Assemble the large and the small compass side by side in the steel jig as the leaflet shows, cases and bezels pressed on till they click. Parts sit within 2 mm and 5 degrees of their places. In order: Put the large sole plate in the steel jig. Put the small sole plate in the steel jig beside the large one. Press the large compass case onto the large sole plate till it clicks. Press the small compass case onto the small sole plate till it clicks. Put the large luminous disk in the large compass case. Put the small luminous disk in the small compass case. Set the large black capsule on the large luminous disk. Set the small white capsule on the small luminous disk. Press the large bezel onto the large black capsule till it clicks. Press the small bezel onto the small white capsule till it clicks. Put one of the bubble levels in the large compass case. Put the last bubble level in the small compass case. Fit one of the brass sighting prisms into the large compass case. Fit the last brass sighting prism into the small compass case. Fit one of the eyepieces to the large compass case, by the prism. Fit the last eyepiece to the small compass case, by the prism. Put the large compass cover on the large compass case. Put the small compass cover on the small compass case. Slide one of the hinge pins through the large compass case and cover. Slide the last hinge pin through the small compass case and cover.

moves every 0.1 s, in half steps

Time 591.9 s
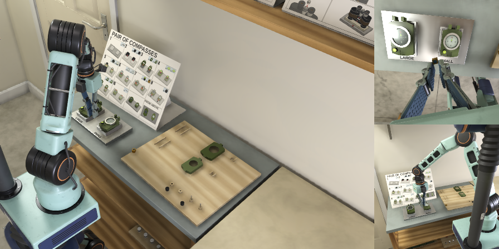C540 R411758571500600498590499456012e424636499

R440498561503536501500
R442500561502536499500
R446506555502532499500
R457512544502526499500
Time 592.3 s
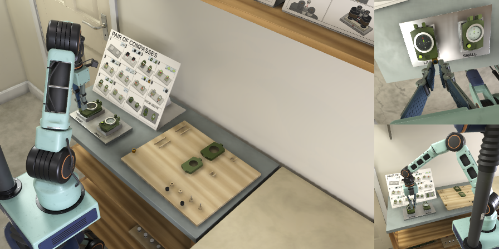C540 R398759583500600499576499435012e419642510

R472518528501516502500
R488526513501508502500
R498520505
R500512500
